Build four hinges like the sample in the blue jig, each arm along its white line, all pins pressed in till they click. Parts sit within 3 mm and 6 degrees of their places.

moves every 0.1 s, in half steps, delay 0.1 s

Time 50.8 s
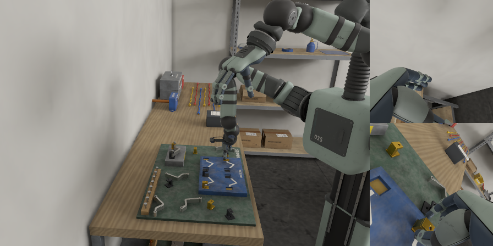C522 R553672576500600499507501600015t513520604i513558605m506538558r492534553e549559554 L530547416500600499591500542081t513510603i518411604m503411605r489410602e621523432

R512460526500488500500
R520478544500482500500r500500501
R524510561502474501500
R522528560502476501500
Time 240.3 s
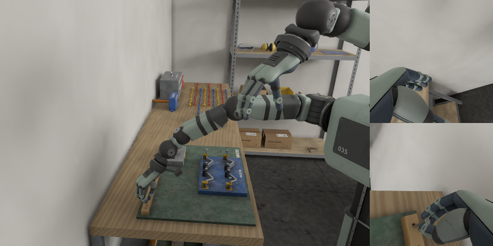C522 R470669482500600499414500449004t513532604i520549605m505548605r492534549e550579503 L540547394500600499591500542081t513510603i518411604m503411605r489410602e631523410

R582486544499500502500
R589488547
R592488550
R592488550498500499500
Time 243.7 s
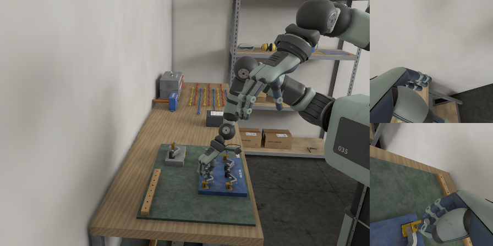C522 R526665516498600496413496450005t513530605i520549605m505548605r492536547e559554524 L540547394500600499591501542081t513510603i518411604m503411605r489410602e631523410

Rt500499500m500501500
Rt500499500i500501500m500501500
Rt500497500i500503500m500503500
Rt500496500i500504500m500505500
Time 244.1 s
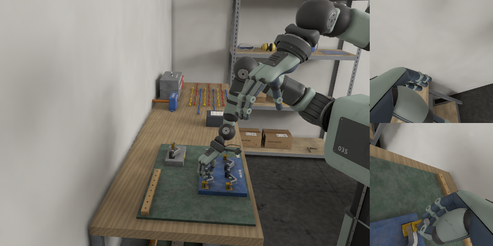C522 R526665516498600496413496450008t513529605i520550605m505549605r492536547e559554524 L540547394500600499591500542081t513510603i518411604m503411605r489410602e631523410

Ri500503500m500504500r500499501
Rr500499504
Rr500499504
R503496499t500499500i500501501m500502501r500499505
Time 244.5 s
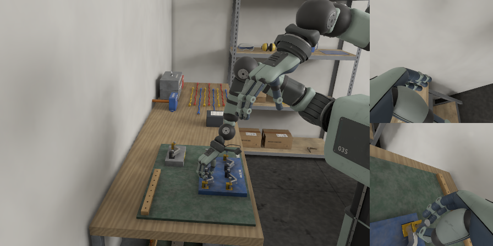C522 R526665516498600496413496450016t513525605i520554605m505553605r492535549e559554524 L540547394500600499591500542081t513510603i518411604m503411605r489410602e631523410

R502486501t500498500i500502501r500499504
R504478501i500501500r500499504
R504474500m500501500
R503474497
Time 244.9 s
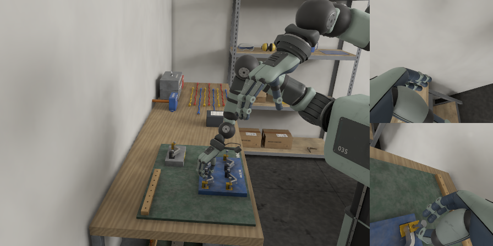C522 R526663517498600496413496450019t512524605i520555606m505555606r492534554e560552523 L540547394500600499591500542081t513510603i518411604m503411605r489410602e631523410

R503482499
hold
hold
hold
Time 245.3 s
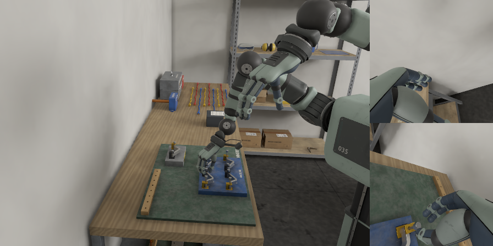C522 R526660516498600496413496450019t512523605i520555605m505556605r492534555e561549522 L540547394500600499591501542081t513510603i518411604m503411605r489410602e631523410

hold
hold
R503498497
hold
hold
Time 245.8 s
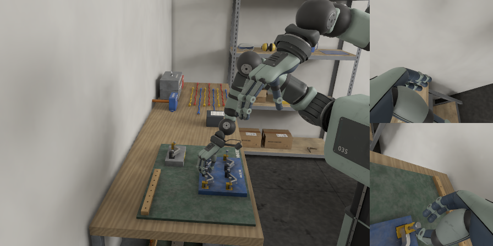C522 R526660516498600496413496450019t512523605i520555605m505556605r492534555e561549522 L540547394500600499591500542081t513510603i518411604m503411605r489410602e631523410

hold
Rt504501500i501504501m500501500
Rt524512497i502522500m500510503r500499506
R503498499t539528487i502540495m500538502r499507528
Rt539542473i502555479m499554494r496541545
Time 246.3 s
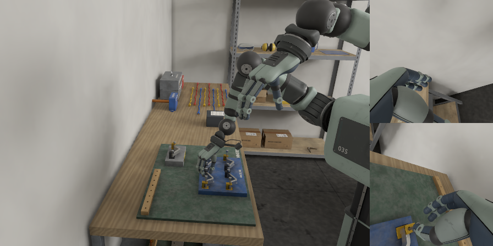C522 R526660516498600496413496450024t526528604i521568606m505562607r492533559e561549522 L540547394500600499591501542081t513510603i518411604m503411605r489410602e631523410

Rt518549464i501543478m498559478r494579527
Rt498541467i500523484r495578501
Rt488525481
Rt492509494i499498502m500504496
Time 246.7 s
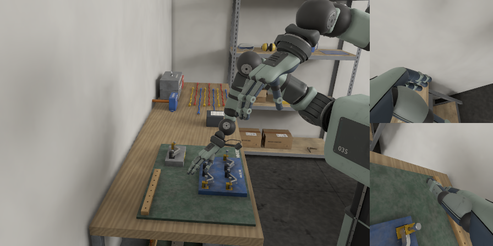C522 R526660516498600496413496450027t556581565i522617586m504625590r486610593e561549522 L540547394500600499591500542081t513510603i518411604m503411605r489410602e631523410

Rt496495505i494481515m499484511r500496502
Rt495482511i491454522m499439515r502463515
Rt486471510i494435517m501415488r504427499
Rt476463502i498441505m502431464r505428468
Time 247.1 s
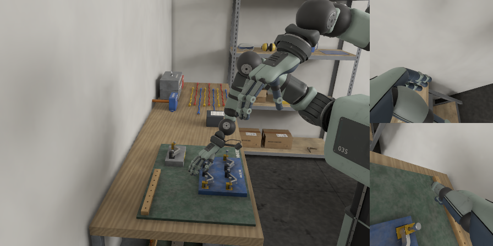C522 R526660516498600496413496450000t546576572i515587605m502588605r487595599e561549522 L540547394500600499591500542081t513510603i518411604m503411605r489410602e631523410

Rt476468495i500467497m502468464r505455459
Ri501487497
Rt490489496i500499500m501498494
Rt497497499m500500495r500499494
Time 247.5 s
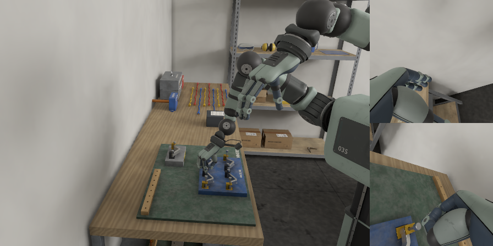C522 R526660516498600496413496450000t521541569i514542605m505537567r492534561e561549522 L540547394500600499591500542081t513510603i518411604m503411605r489410602e631523410

R503498499499500502500t498497499i500498499m500500496r500500495
R502498501496500505500i500497499
R504500501490500509500
R506500502485500518500i500498500
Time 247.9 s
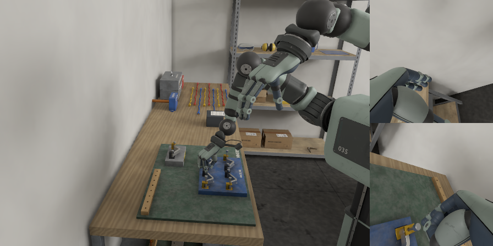C522 R526660516495600492414491450000t518537568i514541605m505537563r492534556e561551526 L540547394500600499591500542081t513510603i518411604m503411605r489410602e631523410

R507500505481500523500i500499500
R507502505479500522500
R506502502482500519500
R502502501489500513500
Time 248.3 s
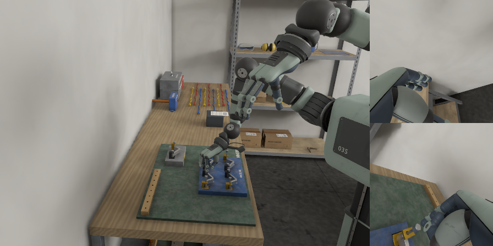C522 R526660517481596479416473453000t518537568i515540604m505537563r492534555e562557538 L540547394500600499591501542081t513510603i518411604m503411605r489410602e631523410

R503502499495500509500
hold
hold
hold
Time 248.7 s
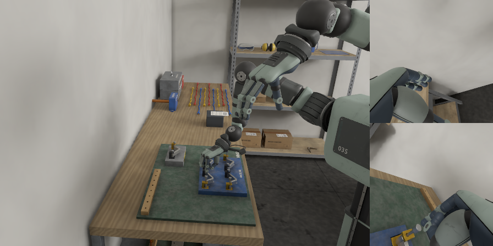C522 R526661517476594476418467454000t518537568i514540604m505537563r492534555e564562544 L540547394500600499591500542081t513510603i518411604m503411605r489410602e631523410

hold
R504504501500502500500
R504510501
R502510501
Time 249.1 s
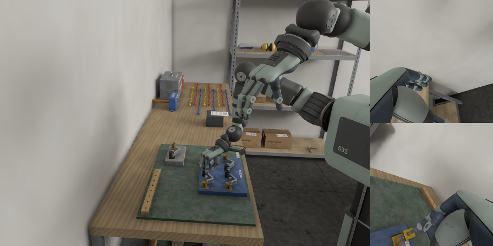C522 R526662517476594476417467455000t518537568i514540604m505537563r492534555e563563544 L540547394500600499591501542081t513510603i518411604m503411605r489410602e631523410

R502508501
R504508500
R506510500
R506514500
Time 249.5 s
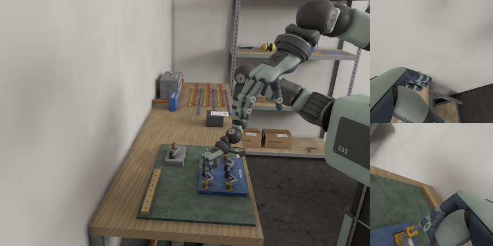C522 R526664517476594476417467455000t518537568i514541605m505537563r492534555e563565545 L540547394500600499591501542081t513510603i518411604m503411605r489410602e631523410

R504516501501500498500
R502514501
R504514501
R506514502
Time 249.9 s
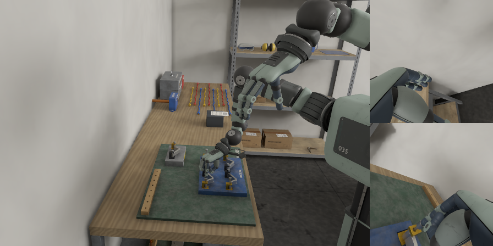C522 R526665517476594475417467455000t518537568i514541605m505537563r492534555e563567546 L540547394500600499591501542081t513510603i518411604m503411605r489410602e631523410

hold
hold
R504516501i501497499
R504520501
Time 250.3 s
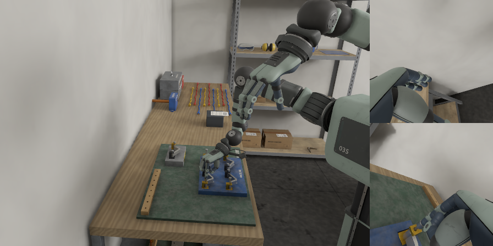C522 R526666517475594475417466455000t518537568i514541605m505537563r492534555e563568546 L540547394500600499591501542081t513510603i518411604m503411605r489410602e631523410

R505526504
R506526502i500497499
R507522503i500497499
R507524503
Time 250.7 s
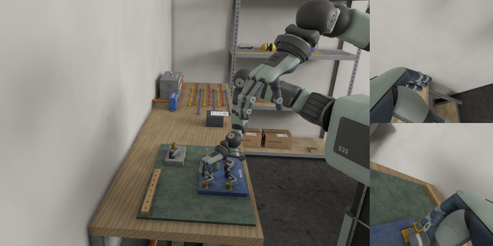C522 R527668517475593475417466455000t518537568i514542605m505537563r492534555e563570547 L540547394500600499591501542081t513510603i518411604m503411605r489410602e631523410

hold
hold
hold
Ri500496499
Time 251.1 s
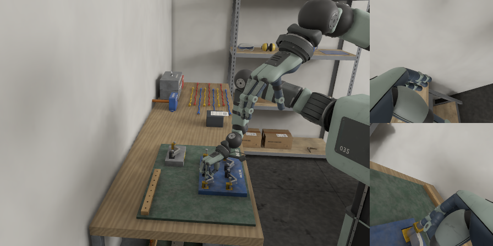C522 R526668517475593474418465455000t518537568i514541605m505537563r492534555e563571548 L541547394500600499591501542081t513510603i518411604m503411605r489410602e630523410

hold
hold
R507512505
R509498504
R517480500501498496500i501494498
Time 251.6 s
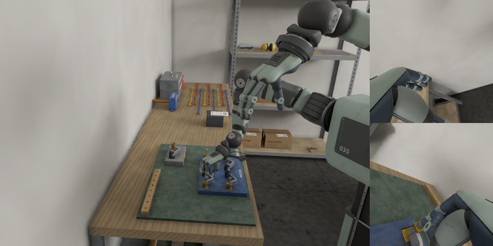C522 R527668517475594475417466455000t518537568i514542605m505537563r492534555e563570547 L541547394500600499591501542081t513510603i518411604m503411605r489410602e630523410

R535462498501494498500
R559462492500488500500i500501500
R578474491502484501500e516486515
R583484491500482500500e525496531
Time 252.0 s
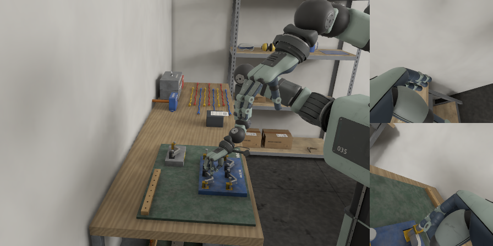C522 R536662517478594474420468450000t518537568i515538604m505537563r492534555e565564547 L540547394500600499591501542081t513510603i518411604m503411605r489410602e631523410

R574490492499484502500i499504501e527500536
R556496494500486500500e522502528
R536500495e514502518
R519500496500496500500i500501501
